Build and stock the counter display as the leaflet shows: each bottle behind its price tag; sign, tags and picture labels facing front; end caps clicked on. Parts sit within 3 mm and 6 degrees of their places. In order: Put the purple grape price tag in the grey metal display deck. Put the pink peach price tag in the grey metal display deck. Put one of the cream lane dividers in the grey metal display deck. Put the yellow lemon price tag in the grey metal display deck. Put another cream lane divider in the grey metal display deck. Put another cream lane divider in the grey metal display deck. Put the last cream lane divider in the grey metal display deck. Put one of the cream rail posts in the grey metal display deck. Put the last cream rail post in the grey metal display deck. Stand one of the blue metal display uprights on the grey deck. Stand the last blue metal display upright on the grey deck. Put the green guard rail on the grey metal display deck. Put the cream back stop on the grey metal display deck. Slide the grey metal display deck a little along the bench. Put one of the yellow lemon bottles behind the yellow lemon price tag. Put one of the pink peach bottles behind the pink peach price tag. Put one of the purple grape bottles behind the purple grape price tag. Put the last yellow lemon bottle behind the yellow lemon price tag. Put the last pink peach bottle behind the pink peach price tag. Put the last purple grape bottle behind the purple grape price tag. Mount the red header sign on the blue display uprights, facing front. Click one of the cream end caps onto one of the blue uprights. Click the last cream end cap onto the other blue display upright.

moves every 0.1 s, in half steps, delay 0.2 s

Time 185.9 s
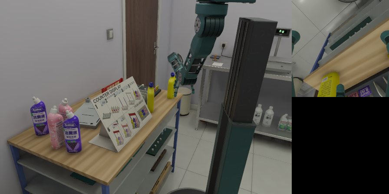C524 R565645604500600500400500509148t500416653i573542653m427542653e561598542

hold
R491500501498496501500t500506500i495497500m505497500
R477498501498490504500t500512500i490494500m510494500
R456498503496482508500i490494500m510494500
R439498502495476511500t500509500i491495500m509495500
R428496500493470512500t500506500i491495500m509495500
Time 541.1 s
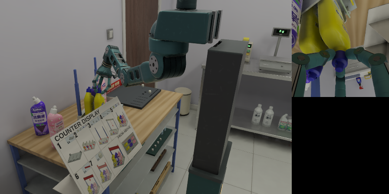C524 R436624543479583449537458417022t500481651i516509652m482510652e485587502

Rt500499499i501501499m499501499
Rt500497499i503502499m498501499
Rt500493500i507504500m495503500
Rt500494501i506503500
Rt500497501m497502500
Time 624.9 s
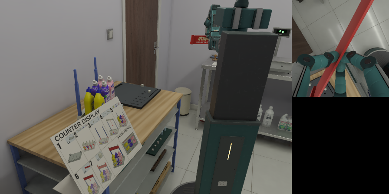C524 R622565691514596525514523404000t500489651i505503651m494503651e614564618

R502496498 B453496580
B455497576
B459497568
B465498559
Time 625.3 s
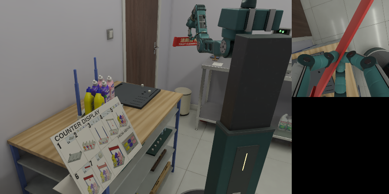C524 R583565669508596527536523409000t500489651i505503651m494503651e593564597

R505502503 B471498548
B478499536
R502502505 B487499522
R502502505 B495499509
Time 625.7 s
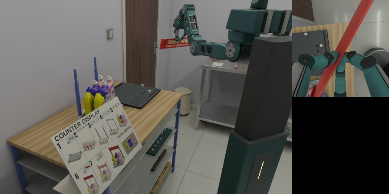C524 R560564649504596529550523416000t500489651i505503651m494503651e580564577

R502502507 B504499508
B512500518
B521500534
R490502502 B528501548
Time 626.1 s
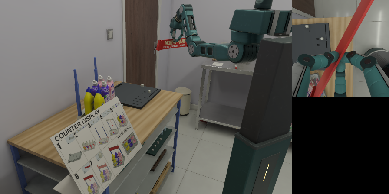C524 R553564641502596529555523419000t500489651i505503651m494503651e577564573

R489502500 B535501559
B541502569
R496502500 B545503576
B548503581
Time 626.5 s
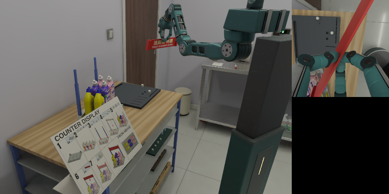C524 R528564642498596528564523427000t500489651i505503651m494503651e561564576

B549504583
B549504582
R498498496 B548504580
B545503572
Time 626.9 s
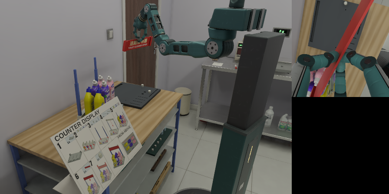C524 R490565636493596528577523440000t500489651i505503651m494503651e530564577

B540503566
B534502557
B528502545
R507494500 B520501531
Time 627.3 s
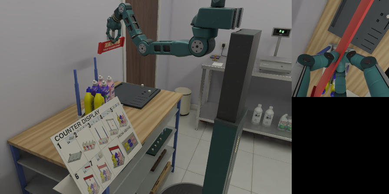C524 R443565618487596525589522460000t500489651i505503651m494503651e501564572

B512501518
R508496502
R508496502
hold
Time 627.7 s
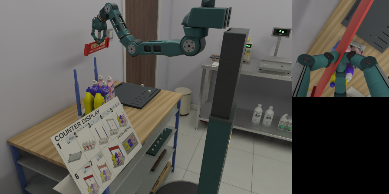C524 R425565607485596524593522470000t500489651i505503651m494503651e488564567

hold
hold
hold
R492500484498498497500 B500500500
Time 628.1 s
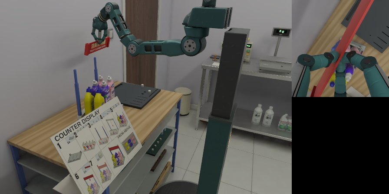C524 R426564607484596524592523469000t500489651i505503651m494503651e488564568

R488500465499496494500
R482500443498492489500
R475502427497490488500
R468502415496490486500
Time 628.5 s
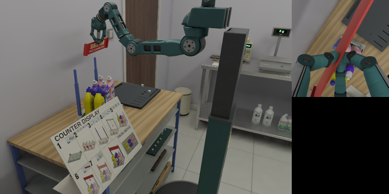C524 R424565604486596523593521471000t500489651i505503651m494503651e486563566

R465504407495490484500
R468504407497488483500
R470506411496488486500
R473508420497492488500
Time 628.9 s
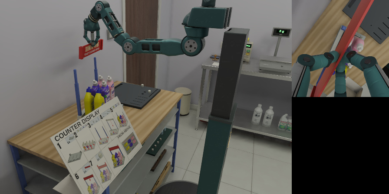C524 R418566588494598520597510477000t500489651i505503651m494503651e481559556

R478514436497494490500
R486522462
R494528485
R499520498500500500500
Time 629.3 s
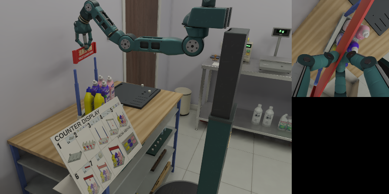C524 R413568571503598517599500483000t500489651i505503651m494503651e478553546

hold
hold
hold
hold
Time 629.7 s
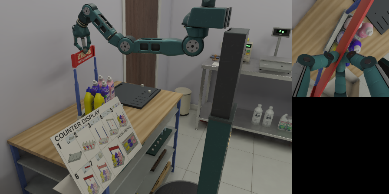C524 R412572569503598517599500484000t500489651i505503651m494503651e478556545

hold
hold
R501498502
hold
hold
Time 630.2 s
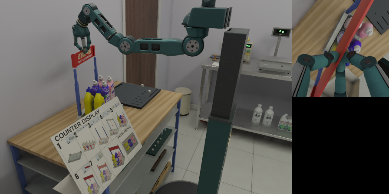C524 R412572569503598517599500484000t500489651i505503651m494503651e478556545

hold
R502502499500502500500
R504506500503504501500
R505510497503506501500
R503510498503504501500
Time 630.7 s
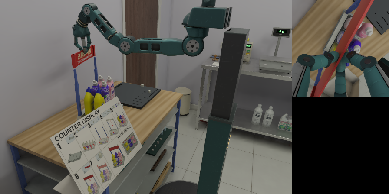C524 R412571569503598517599500483000t500489651i505503651m494503651e478556545

R502506499
R500504500
R500504500
R502506499
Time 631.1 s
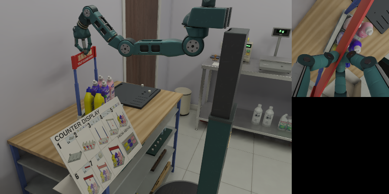C524 R413573569503598519598500481000t500489651i505503651m494503651e478559544

R502508499
R500510500
R500512500
R500508500
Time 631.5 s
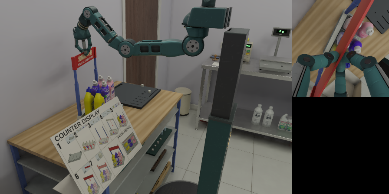C524 R413575569503598519598500481000t500489651i505503651m494503651e478561544

hold
hold
hold
R502504499
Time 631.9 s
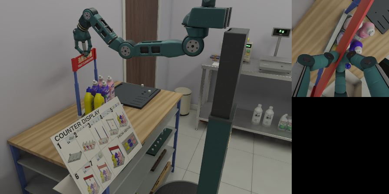C524 R413577569503598519598500481000t500489651i505503651m494503651e478562544

R500518500e500518500
R500536500e500536500
R500550500e500548500
R500550500e502550499
R500544500e500544500
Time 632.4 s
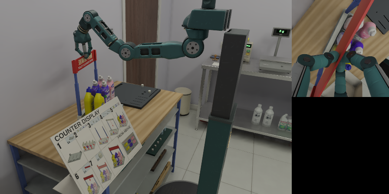C524 R413581569503598519598500481000t500489651i505503651m494503651e478566544

R500540500e500542500
R502532499e498536501
R502518499
hold
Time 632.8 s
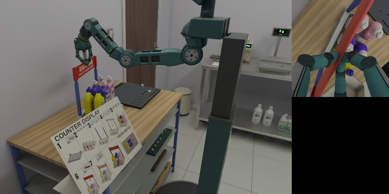C524 R413590569503598519598500481000t500489651i505503651m494503651e478576544

hold
hold
hold
R499508503
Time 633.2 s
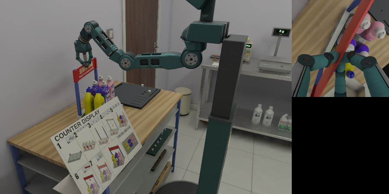C524 R413593569503598519598500481000t500489651i505503651m494503651e478578544

R499514503
R500512500
hold
hold
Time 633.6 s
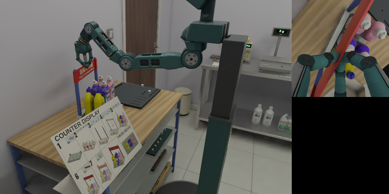C524 R413594569503598519598500481000t500489651i505503651m494503651e478579544

hold
Rt500521487i474485477m527484477
Rt500508496i490494494m510494494
Rt500499500i501500500m499500500
Rt500499500
Rt500499500i501501500m499501500
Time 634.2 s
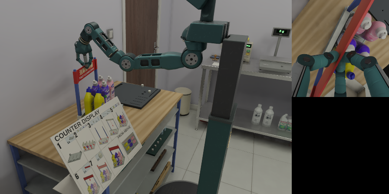C524 R413594569503598519598501481000t500488651i505503651m494503652e478580544

Rt500499499i502501499m499501499
Rt500495500i506503500m494503500
Rt500493500i509505500m493504500
Rt500493501i509505501m492504501
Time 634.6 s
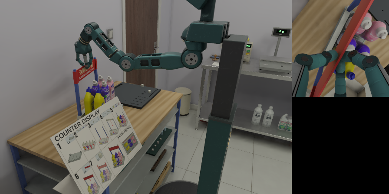C524 R413595569503598519598500481005t500485651i507504651m492505652e479580544

Rt500498501i505503501
Rt500502501
hold
hold
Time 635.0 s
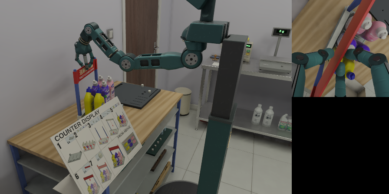C524 R413595569503598519598500481022t500479652i516509652m484509652e479580544

hold
R500496500t500497500i503502500m498501500
R500478500t500495500i504502500m496502500
R502458503t500496500
R511448514
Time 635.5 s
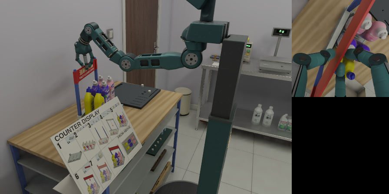C524 R413594569503598519598500481022t500481653i516509652m483510653e479580544

R524452528500502500500
R542466552500504500500
R561484571497508499500
R571510584493510497500
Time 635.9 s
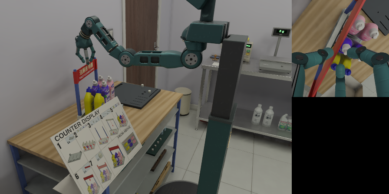C524 R415585572503598519598501480029t500477653i520511652m480512653e478573546

R573528587492510495500
R569542585492510495500
R567550581491512496500
R565556578491512496500
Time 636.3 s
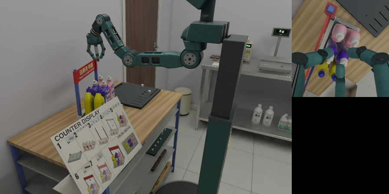C524 R429586587505599515597499474029t500477653i520511652m480512653e483579558

R565558578491512496500
R566558575491512496500
R567560574493512497500
R569562573493510497500
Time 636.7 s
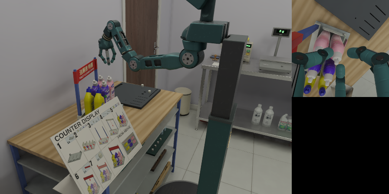C524 R442597603509599509594495467029t500477653i520511652m480512653e491589570

R568562571495510499500
R570562570495510499500
R571562567496510500500
R572562566496510500500
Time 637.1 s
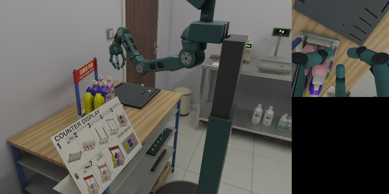C524 R457609618511599503591491460029t500477653i520511652m480512653e502597579

R573562568497510502500
R574562565498510501500
R573562564499512503500
R574564561500512504500
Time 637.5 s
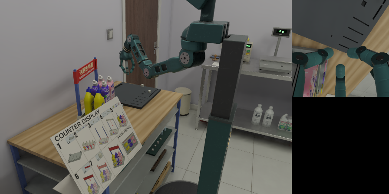C524 R470621630511599499589490455029t500477653i520511652m480512653e513605585

R576564562500510504500
R575564560501510506500
R575564560503510505500
R574566558503510505500
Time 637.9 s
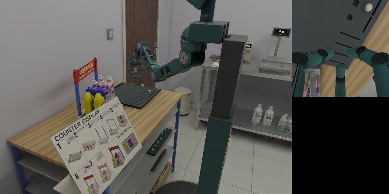C524 R487635644508600497585492447029t500477653i520511652m480512653e525612588

R573568556503510505500
R566572549504510507500
R557570541503508505500
R537562527504506502500
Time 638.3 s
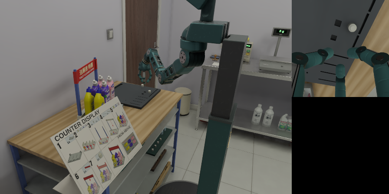C524 R502649657503600498581496441029t500477653i520511652m480512653e537616590

R520548514
R505528504
R500508500501500502500
hold
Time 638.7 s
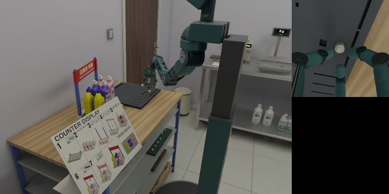C524 R511662663501600500578499438030t500477653i520511652m480512653e542619590

hold
R500516500
R498534501
R497540499
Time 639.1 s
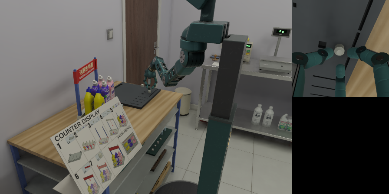C524 R511663663500600500578500438030t500477653i520511652m480512653e543620590

R497530499
R498518501
hold
hold
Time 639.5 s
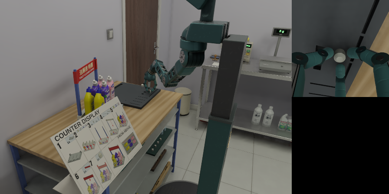C524 R511670663500600500578500438030t500477653i520511652m480512653e543621589

Rt500503500i498499500m503498500
Rt500506500i496498500m505497500
hold
Rt500506500i496498500m505497500
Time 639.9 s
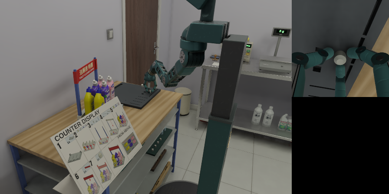C524 R511671663500600500578500438027t500478653i519511652m481511653e543621589

Rt500506500i496498500m505497500
Rt500501499i499499500m501500499
Rt500514492i483490490m518490489
Rt500527482i468482475m533481473
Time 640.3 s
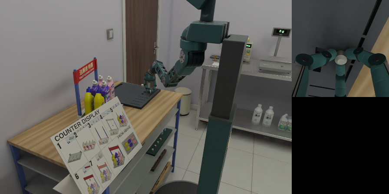C524 R511671663500600500578500438019t500484654i516509653m484509654e543621589

Rt500535474i459477461m541476460
Rt500534476i461477463
Rt500528481i466480471m536479469
R500498500t500523486i471483478m532482476
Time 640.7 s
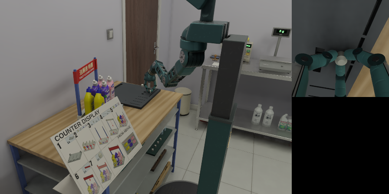C524 R511671663500600500578500438014t500486651i514508651m486508652e543621589

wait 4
R499496498
R493482497
R483466491500496500500
R456462484500492500500
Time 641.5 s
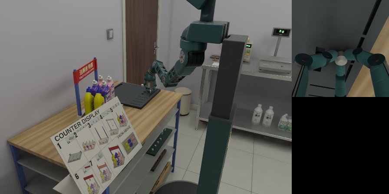C524 R510670663500600500578500438015t500486651i514508651m486508652e543621589

R429468475500486500500
R408472467499482498500
R404474464499482498500
R414476470500484500500
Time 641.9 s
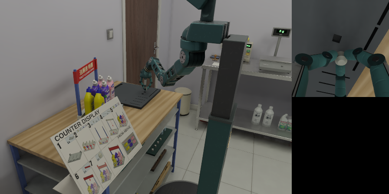C524 R500663659500600500582500443015t500486651i514508651m486508652e539619589

R435484476499488503500
R465490488
R488496496500498500500
hold
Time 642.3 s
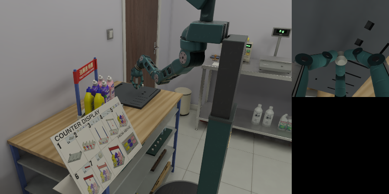C524 R484659654500600500588500452015t500486651i514508651m486508652e530616588

hold
Ri470484477
R500492500i470484477
R500478500i470484477e501482502
R501462502i470484477m532482475e501464502
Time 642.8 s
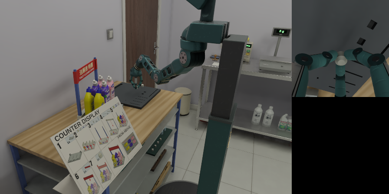C524 R483659653501600500588499452015t500486651i514508651m486508652e529615588

R500450500i470484477e501452502
R502446499i470484477e501452502
R500446500i470484477e501452502
R500452500i470484477e500454500
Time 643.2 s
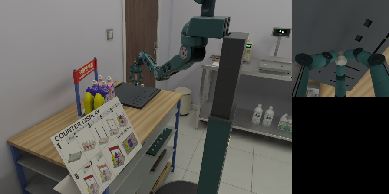C524 R483652654501600500588499452015t500486651i514508651m486508652e529609588

R500456500i470485477m532482475e500456500
R500458500i470485477m532482475e500458500
R500460500i470485477m532482475e500458500
R500460500i470485477m532482475e500458500
